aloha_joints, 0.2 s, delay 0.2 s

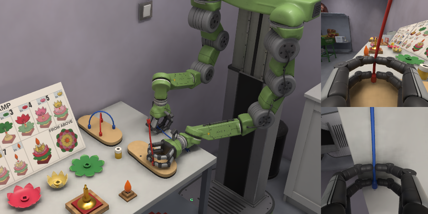R joints -4 -40 60 88 129 136 140, 368 -178 -4, 1 0 -100, 99 -14 1, 2, tips 18 -9 129, 18 8 130, -18 12 129, -18 -13 129. L joints -35 -9 16 75 67 42 4, 600 4 62, 100 -1 1, -1 -100 1, 0, tips 18 9 130, 18 -7 131, -18 -12 130, -18 11 129. Torso joints 679. Base. Camera 1553 953 1133, -62 -59 -52, -70 71 3
[-0.619, -0.153, 0.284, 1.301, 1.167, 0.727, 0.073, 0.00, 0.018, 0.009, 0.130, 0.018, -0.007, 0.131, -0.018, -0.012, 0.130, -0.018, 0.011, 0.129, -0.065, -0.694, 1.043, 1.528, 2.251, 2.377, 2.450, 0.01, 0.018, -0.009, 0.129, 0.018, 0.008, 0.130, -0.018, 0.012, 0.129, -0.018, -0.013, 0.129, 0.679, 0.000, 0.000, 0.000]

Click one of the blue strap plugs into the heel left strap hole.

[-0.619, -0.114, 0.228, 1.264, 1.054, 0.752, 0.186, 0.00, 0.018, -0.010, 0.116, 0.018, 0.020, 0.107, -0.018, 0.014, 0.110, -0.018, -0.014, 0.111, -0.066, -0.692, 1.038, 1.522, 2.251, 2.375, 2.451, 0.00, 0.018, -0.004, 0.127, 0.018, -0.002, 0.125, -0.018, 0.003, 0.125, -0.018, -0.004, 0.125, 0.679, 0.000, 0.000, 0.000]
